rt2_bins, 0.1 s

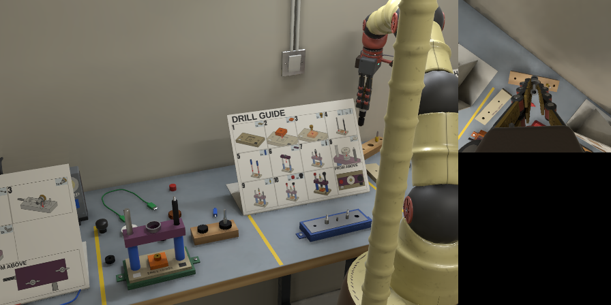R 716 -353 201, 14 -6 -99, 57 -81 13, 13. Base. Camera -503 656 765, 83 -33 -44, -39 -92 -3

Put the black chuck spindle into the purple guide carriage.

0 126 146 138 124 118 132 242 128 128 128
